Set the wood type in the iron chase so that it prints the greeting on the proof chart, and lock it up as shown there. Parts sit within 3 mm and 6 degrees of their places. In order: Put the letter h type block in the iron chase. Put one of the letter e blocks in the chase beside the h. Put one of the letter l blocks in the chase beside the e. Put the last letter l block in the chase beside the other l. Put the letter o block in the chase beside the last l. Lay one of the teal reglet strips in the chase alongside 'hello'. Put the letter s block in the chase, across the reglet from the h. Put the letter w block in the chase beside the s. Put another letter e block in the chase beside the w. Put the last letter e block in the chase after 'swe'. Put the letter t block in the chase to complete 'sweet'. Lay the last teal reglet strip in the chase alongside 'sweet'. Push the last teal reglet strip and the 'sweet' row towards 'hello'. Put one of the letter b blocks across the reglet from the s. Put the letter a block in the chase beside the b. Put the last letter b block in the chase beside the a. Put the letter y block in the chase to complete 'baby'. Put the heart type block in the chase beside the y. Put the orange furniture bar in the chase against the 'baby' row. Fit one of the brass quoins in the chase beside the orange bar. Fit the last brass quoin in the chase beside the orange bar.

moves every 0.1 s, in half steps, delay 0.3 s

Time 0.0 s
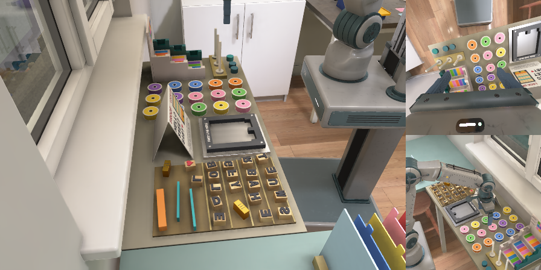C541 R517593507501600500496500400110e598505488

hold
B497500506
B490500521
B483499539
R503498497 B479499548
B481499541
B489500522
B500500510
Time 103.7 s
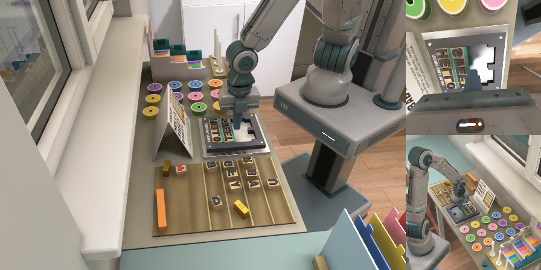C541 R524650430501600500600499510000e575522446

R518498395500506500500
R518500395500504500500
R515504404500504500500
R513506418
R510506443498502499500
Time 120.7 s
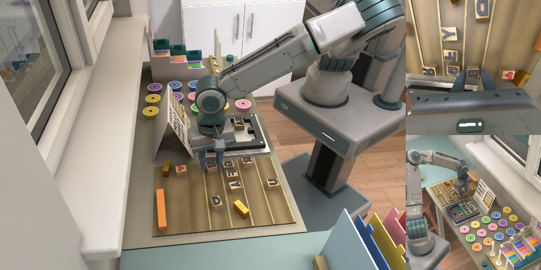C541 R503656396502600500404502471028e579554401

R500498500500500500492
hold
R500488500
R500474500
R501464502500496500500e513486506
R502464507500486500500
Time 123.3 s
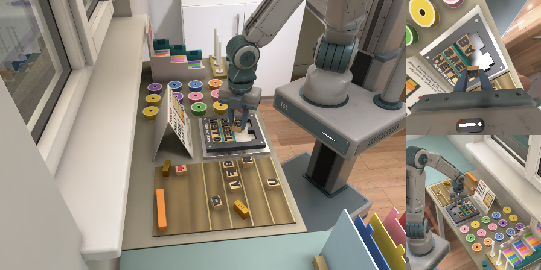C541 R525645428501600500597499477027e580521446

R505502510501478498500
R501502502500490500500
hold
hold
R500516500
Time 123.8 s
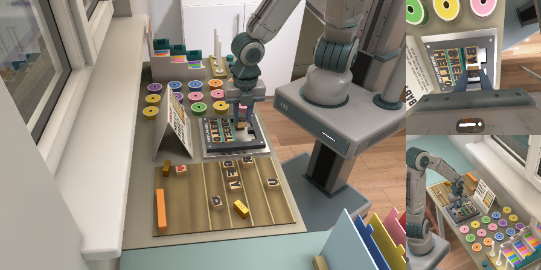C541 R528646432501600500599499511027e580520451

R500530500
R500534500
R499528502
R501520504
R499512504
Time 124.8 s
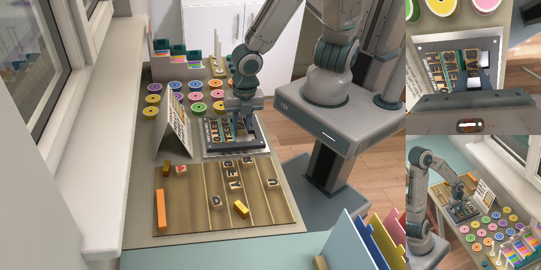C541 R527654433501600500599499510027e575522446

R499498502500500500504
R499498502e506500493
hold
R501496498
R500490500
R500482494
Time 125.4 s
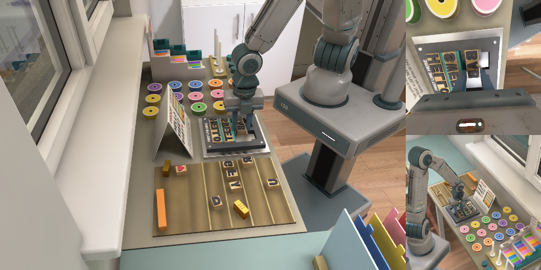C541 R528654433501600500599499510031e575523445

R499474483500498500500
R493474465
R490482441500496500500
R488490420502494501504
R484494402500492500500
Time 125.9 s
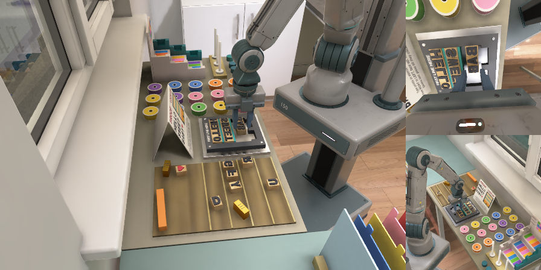C541 R527649431501600500599499511031e578521447

R484496396500492500500
R482500395500494500500
R485502394500494500500
R483504393498494499500
R485504400498492499500e491536443
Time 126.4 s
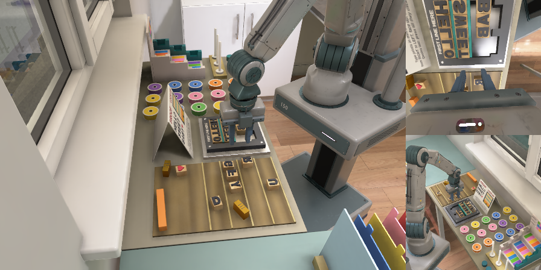C541 R523647405501600501599499517035e577526435

R486506411500494500500
R491506431499496502500
R492506454
R496504476498498499500
R499502489
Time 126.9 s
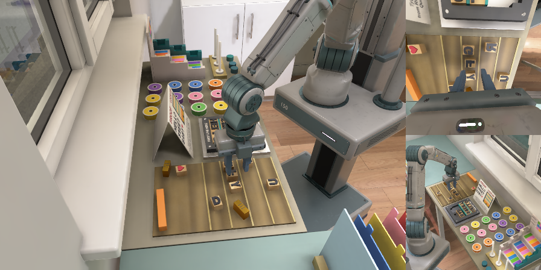C541 R520648381501600501597499522035e575535421

hold
hold
R498514501
R498528501
R499530502
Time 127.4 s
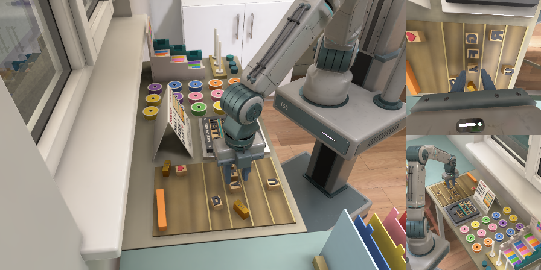C541 R519649377501600500597499523035e574537419

R500522500
R500514500
R500508500500500500485
hold
R502498501
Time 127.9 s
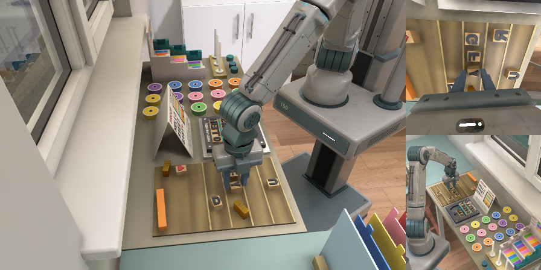C541 R519655377501600500597499523035e572540417

hold
R500498500500500500492
hold
R500494500
R500482500
R499468502500502500500
R500462506500508500500
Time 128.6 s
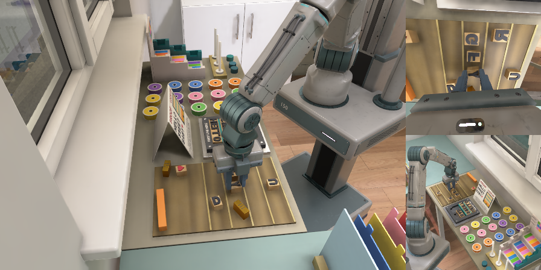C541 R519655377501600500597499523027e572539417

R501464511500520500500
R504476522500540500500
R506488531500558500500
R507492540500574500500e527490501
R508494544500584500500
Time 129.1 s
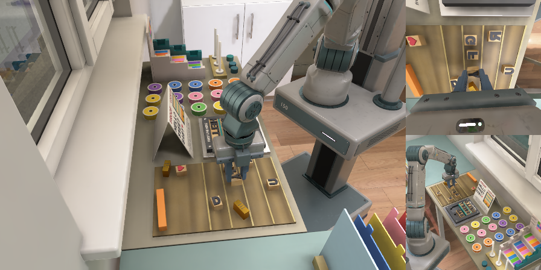C541 R519648379501600500599499516027e574536420

R510494546500590500500
R509496548501590498500
R509498548501590498500
R509498548502590501500e527494499
R509498548502590501500e528496498
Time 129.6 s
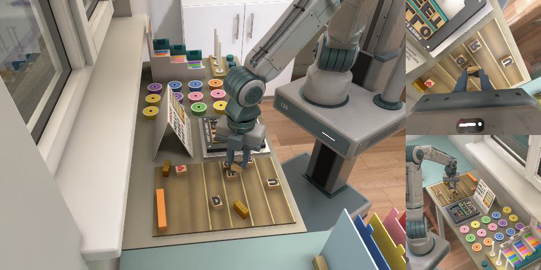C541 R521645389501600500587499451027e581533422

R510498546500588500500e525496499
R508498546500588500500e521498500
R507498548500590500500e521498498
R509500548500590500500e520500495
R509502548500590500500e521502493
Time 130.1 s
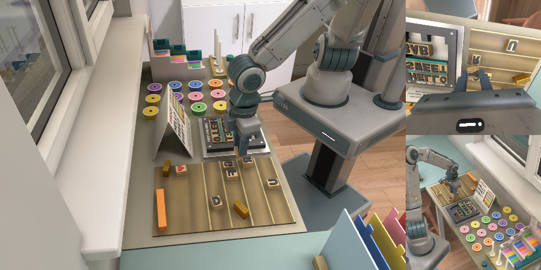C541 R523645401501600500524500403027e587531423

R510502546500588500500e520504489
R510502546500588500500e518506487
R509502548500590500500e517510484
R508502546500588500500
R507502541500580500500
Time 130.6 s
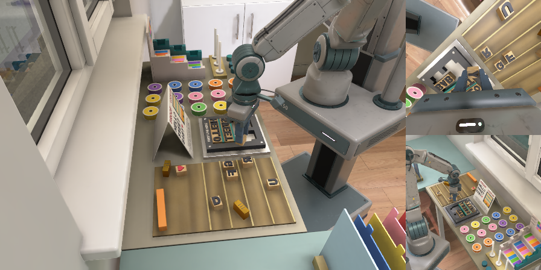C541 R526645415501600500439500421027e593531421

R506502537502568501500
R505502526502550499500
R504502516500530500500
R502502509500514500500
hold
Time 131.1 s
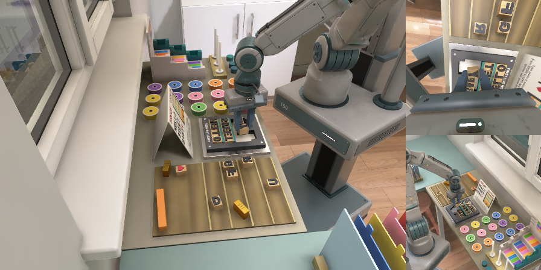C541 R528646425501600500403501476027e596533417

hold
R498500499500500500500
R500504500
R501516498
R501530498
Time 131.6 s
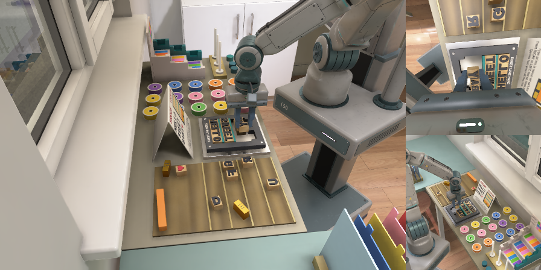C541 R528646427501600500401501490027e597534416

R500534500
R499530502
R499520504
R499512504
hold
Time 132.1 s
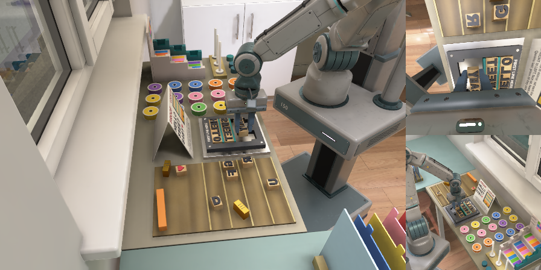C541 R528652427501600500401501490027e593537414

hold
hold
R500500500500500500510
R500498500500500500504
hold
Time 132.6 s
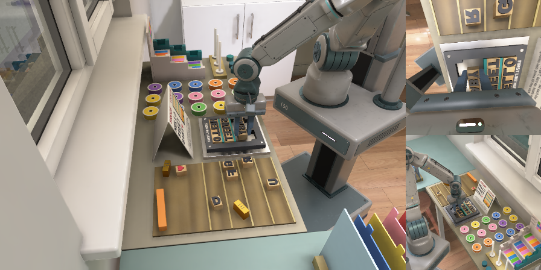C541 R528654428501600500401501490027e592537413

hold
R500496500
R500490500
R497482497
R490474493e510498501
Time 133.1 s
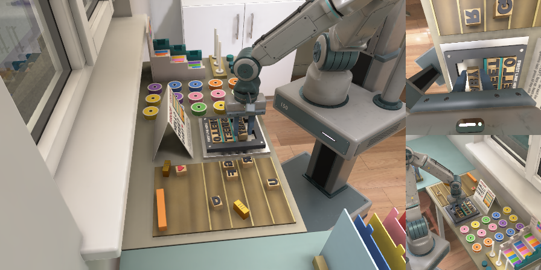C541 R528654428501600500401501490031e592537413

R474474480e502506492
R457482467500498500500e487516482
R442490456500496500504e472526475
R432496447500494500500e463534471
R427498444500494500500e457540469
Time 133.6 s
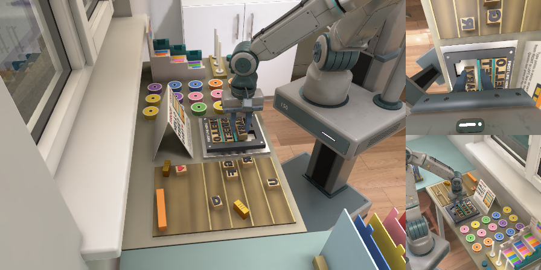C541 R524649425501600500401501490031e593537413

R425498441e454540470
R425500441498496499500e451542474
R427502442498494499500
R431506445499494502500
R437506451499496502500
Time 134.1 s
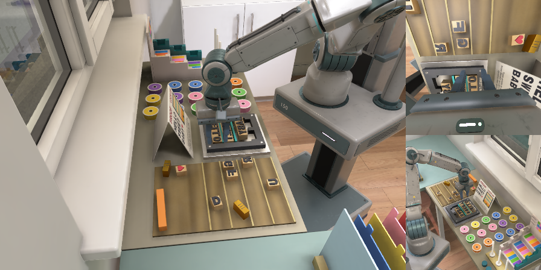C541 R504648409502600500401502485035e581548404

R450506463
R467506476498498499500
R483504487
hold
hold
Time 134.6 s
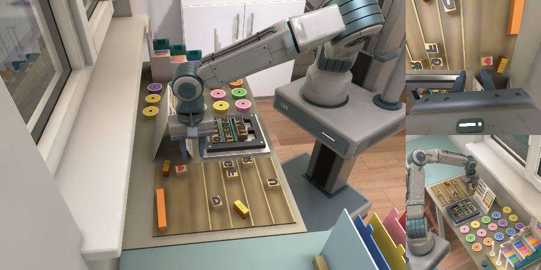C541 R490649398502600500402502482035e571556401

R500500500
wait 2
R476500483
R457500467e469534491
R464502473502498501500
hold
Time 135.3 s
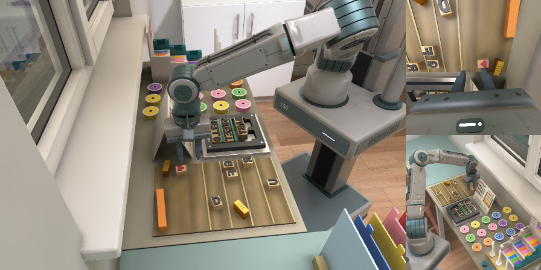C541 R488649397502600500402501482035e569558401

hold
hold
R500512500
R500524500
R500530500
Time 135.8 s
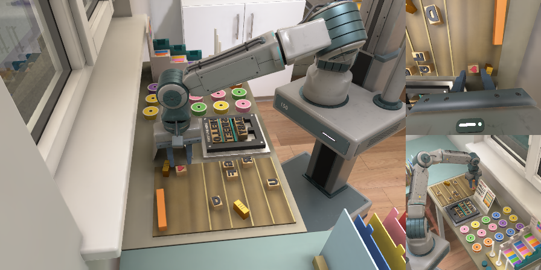C541 R483649392501600500402501481035e565563400

R499524502499500502500
R499514502
R500506500
hold
R500500500500500500485
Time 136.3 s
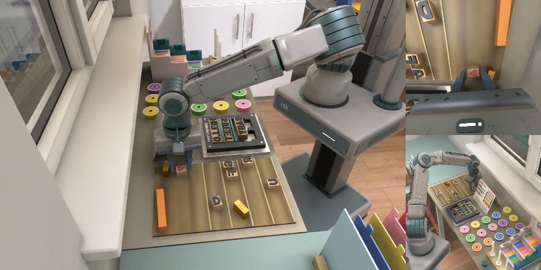C541 R483655392501600500402501481035e564565399

hold
hold
hold
R500496500
R500482500500500500492
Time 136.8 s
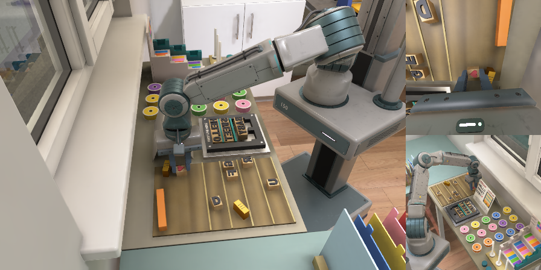C541 R483655392500600500402500481027e564565399

R501466502
R510460507
R521464514500502500500
R538474526500504500500
R556482537e548462507
R574488546501504498500e560456509
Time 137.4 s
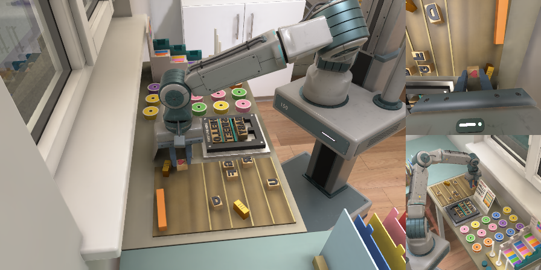C541 R484649393500600500402500481027e566562400

R583492553501506498500e564452516
R586496556e564450523
R588498556500504500500e563452526
R588498556500506500500e563454528
R586500556501506498500
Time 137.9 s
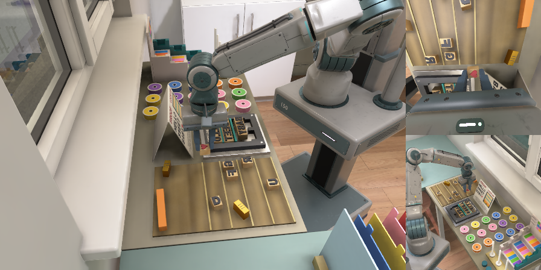C541 R504645406501600500401501485027e582548405

R577504549501504498500
R567504542502504499500
R548504530
R530504519500502500500
R512504510
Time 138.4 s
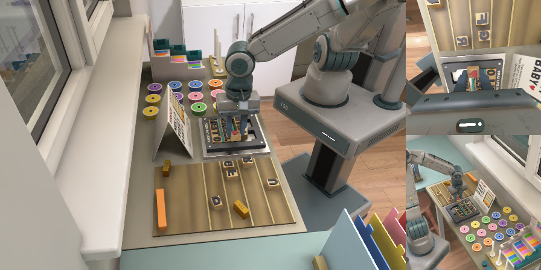C541 R525646419501600500401501489027e596537413

hold
hold
hold
R500512500
R500524500
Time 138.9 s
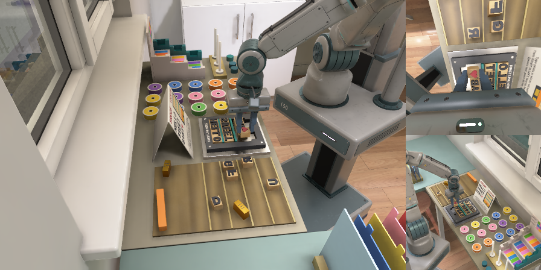C541 R529646422501600500400501490027e598535415

R499520502
R499510504
R499512504
R499520502
R500522500
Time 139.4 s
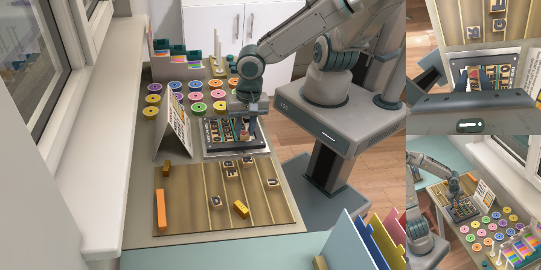C541 R529650422501600500400501490027e597536414

R500516500
R500508500
hold
hold
R500500500500500500500
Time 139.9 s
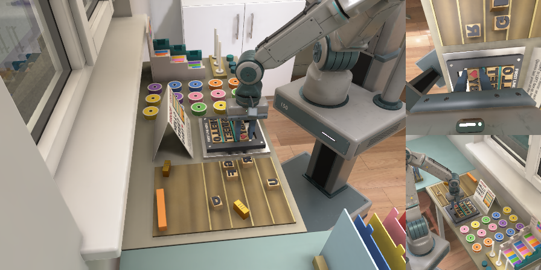C541 R529654422501600500400501490027e594538412

hold
hold
hold
R500500500500500500510
R500502500501500498504
R500504500
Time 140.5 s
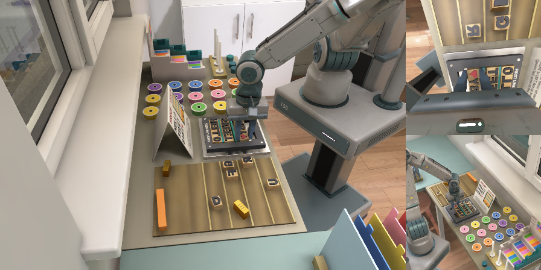C541 R529654422500600500400500490027e594538412

hold
R502500501
R502494501
R499486498
R491476489
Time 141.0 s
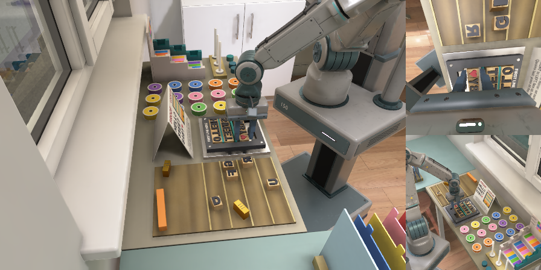C541 R529654422501600500400501490031e594538412

R478474475
R460480457499498502500
R446490443499498504494
R434494427499498504500
R428496419499498504500e468548458
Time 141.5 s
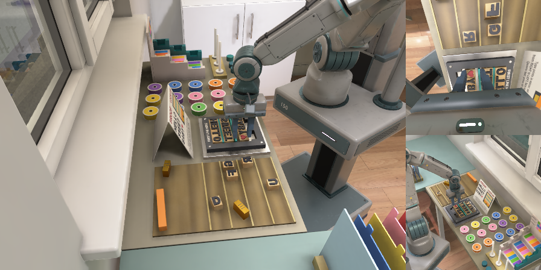C541 R524649417501600500401501490031e595538412

R424498418499498504500e465552457
R424498418499496504500
R426500418499496504500
R426500418498498506500
R426502416498498506500
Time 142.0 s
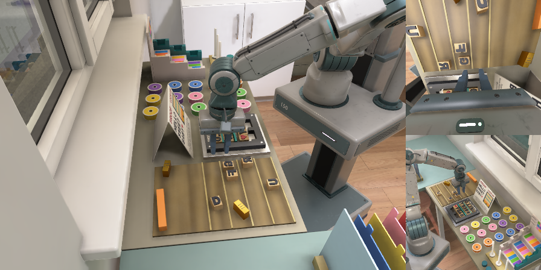C541 R505648397498600499401498488025e585550402

R424502416498498506500e446560478
R424504418499496504500e441566481
R429504421499496504500
R435504429499498504500
R446504441499498504500
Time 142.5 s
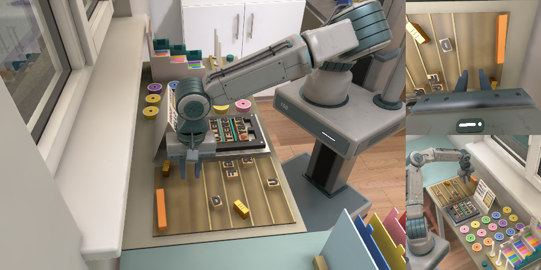C541 R485648375494600499401494485025e571565395

R464506458
R479504477
R490500491498500501500
hold
R500500500
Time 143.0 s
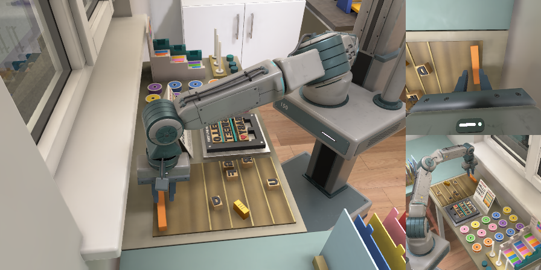C541 R474649362492600499402492484025e559576395

hold
R500508500
R496524499
R494536500
R496530501
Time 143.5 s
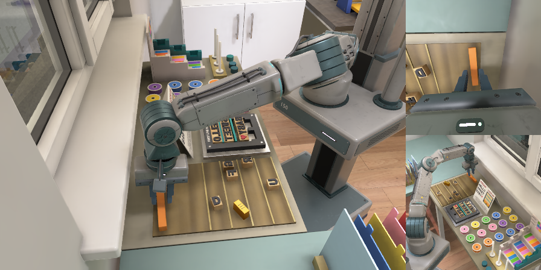C541 R473649362491600498402491484025e558577396

R498516499
R498508499
hold
hold
R502500501500500500485
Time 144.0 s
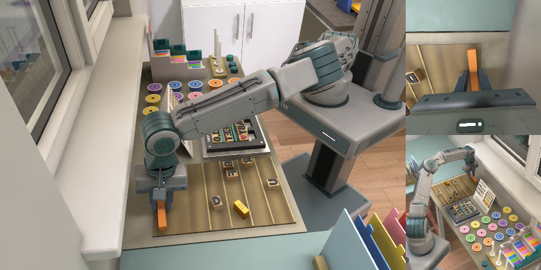C541 R472656361491600498402491484025e557581395

hold
R500498500
hold
R500498500500500500492
R502486501
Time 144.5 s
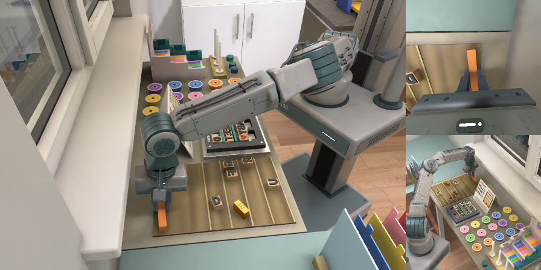C541 R472656361491600498402491484017e557581395

R504470501
R510460509e516478501
R515460519
R531470536500502500500
R545482554
R559490569500502500500
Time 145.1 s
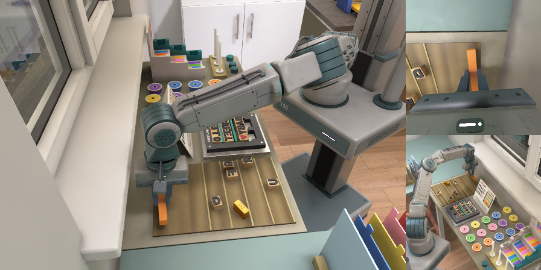C541 R474649363491600498402491484017e560576395

R567492579501502498500e567438507
R571494587e565440512
R573496587501502498500e561442520
R573496587
R573496587502504499500
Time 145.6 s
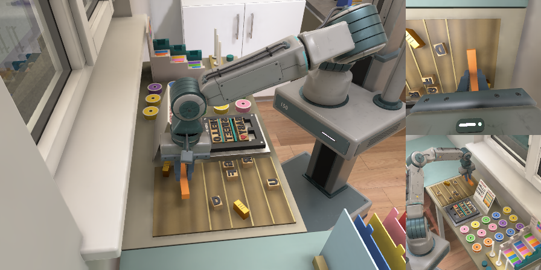C541 R489646381492600498401492486017e576560397

R571498587
R571500585501502496500
R571500585501502496500e541452537
R571500587e541456539
R573502585502502499500e539454545
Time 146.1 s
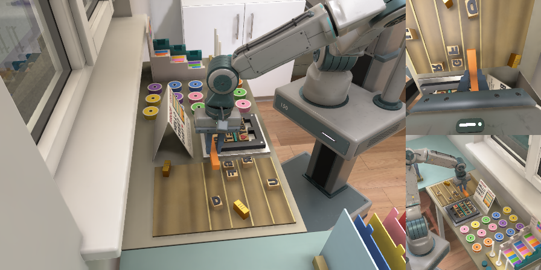C541 R509646404493600498401493487017e590544406

R573502585e534454549
R567502579501502498500e530460548
R557502568
R541504551501502498500
R526504532
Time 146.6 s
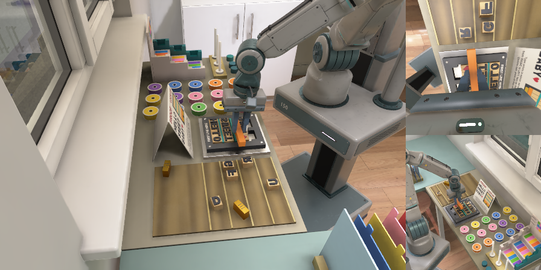C541 R528646426494600499401494489017e599532418

R514504516
hold
hold
hold
R498510499501500498500
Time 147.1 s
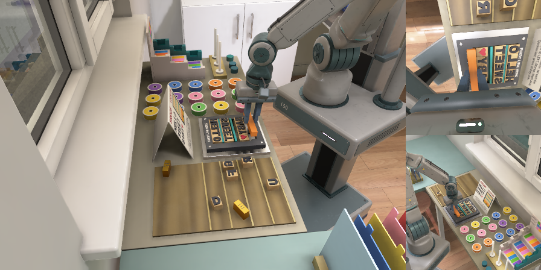C541 R534647434495600499401495490017e601529424

R498520499501500496500
R494520500
R492510500
R490502499
R486500498
